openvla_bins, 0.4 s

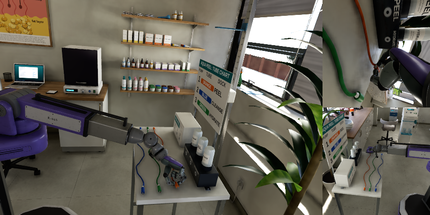R 65 344 849, 3 92 -39, 99 3 17, 0, tips 18 37 104, 19 60 103, 7 32 70, -8 29 65, -17 31 56. Base. Camera 1523, 9 -93 -37

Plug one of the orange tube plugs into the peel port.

134 98 135 134 77 107 0 127 125 130 127 131 130 128 128 128 128 127 127 128 128 127 128 128 128
